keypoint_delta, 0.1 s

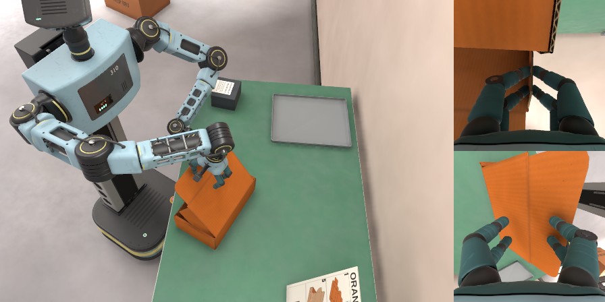R -60 959 575, -17 98 11, -83 -20 53, 61, tips 19 -39 131, 19 38 131, -19 39 131, -19 -39 131. L -2 1080 709, 85 13 -52, 52 4 86, 0, tips 19 9 130, 19 -4 129, -19 -6 130, -19 7 130. Base. Camera 1220, 0 82 57, 100 0 0

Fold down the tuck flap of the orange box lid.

R478520512515498492506504497t500500500i500500500m500500500r500500500 L500500498499499501499499501t499488495i500520489m500522485r500472481 B500500500
